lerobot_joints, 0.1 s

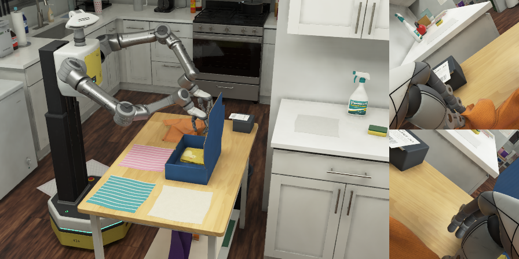R joints 58 27 -58 80 29 -73 64, 781 -85 89, 0 0 -100, 100 -4 0, 38, tips 14 24 134, 25 78 135, 6 77 136, -11 78 132. L joints 99 36 -122 76 -126 31 -86, 777 134 101, 16 -1 -99, -99 4 -16, 0, tips 17 -40 136, 26 -54 136, 8 -54 137, -11 -51 131. Torso joints 741. Base. Camera 1223 -2333 1245, -19 87 -45, 98 21 0
{"right_j1.pos": 57.5, "right_j2.pos": 26.9, "right_j3.pos": -58.3, "right_j4.pos": 80.4, "right_j5.pos": 28.9, "right_j6.pos": -73.5, "right_j7.pos": 64.1, "right_grip.pos": 36, "right_thumb_x.pos": 14.2, "right_thumb_y.pos": 23.7, "right_thumb_z.pos": 134.1, "right_index_x.pos": 25.1, "right_index_y.pos": 77.8, "right_index_z.pos": 135.3, "right_middle_x.pos": 6.5, "right_middle_y.pos": 77.2, "right_middle_z.pos": 135.6, "right_ring_x.pos": -11.3, "right_ring_y.pos": 78.5, "right_ring_z.pos": 131.6, "left_j1.pos": 99.4, "left_j2.pos": 36.4, "left_j3.pos": -122.0, "left_j4.pos": 75.8, "left_j5.pos": -125.8, "left_j6.pos": 31.0, "left_j7.pos": -86.2, "left_grip.pos": 0, "left_thumb_x.pos": 16.6, "left_thumb_y.pos": -39.7, "left_thumb_z.pos": 135.5, "left_index_x.pos": 25.6, "left_index_y.pos": -53.8, "left_index_z.pos": 135.6, "left_middle_x.pos": 7.6, "left_middle_y.pos": -54.3, "left_middle_z.pos": 137.0, "left_ring_x.pos": -11.1, "left_ring_y.pos": -51.3, "left_ring_z.pos": 130.9, "t1.pos": 740.7, "forward.pos": 0.0, "left.pos": 0.0, "turn_left.pos": 0.0}

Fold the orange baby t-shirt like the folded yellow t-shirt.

{"right_j1.pos": 57.4, "right_j2.pos": 27.2, "right_j3.pos": -58.1, "right_j4.pos": 81.2, "right_j5.pos": 29.0, "right_j6.pos": -74.1, "right_j7.pos": 64.2, "right_grip.pos": 36, "right_thumb_x.pos": 14.5, "right_thumb_y.pos": 23.6, "right_thumb_z.pos": 134.1, "right_index_x.pos": 25.1, "right_index_y.pos": 77.8, "right_index_z.pos": 135.3, "right_middle_x.pos": 6.5, "right_middle_y.pos": 77.4, "right_middle_z.pos": 135.7, "right_ring_x.pos": -11.2, "right_ring_y.pos": 78.0, "right_ring_z.pos": 131.4, "left_j1.pos": 99.4, "left_j2.pos": 37.4, "left_j3.pos": -121.1, "left_j4.pos": 78.9, "left_j5.pos": -129.3, "left_j6.pos": 33.1, "left_j7.pos": -83.1, "left_grip.pos": 0, "left_thumb_x.pos": 18.6, "left_thumb_y.pos": -53.3, "left_thumb_z.pos": 131.5, "left_index_x.pos": 23.4, "left_index_y.pos": -46.4, "left_index_z.pos": 132.8, "left_middle_x.pos": 6.7, "left_middle_y.pos": -48.4, "left_middle_z.pos": 134.0, "left_ring_x.pos": -11.1, "left_ring_y.pos": -51.2, "left_ring_z.pos": 130.8, "t1.pos": 740.6, "forward.pos": -0.1, "left.pos": 0.0, "turn_left.pos": 0.0}
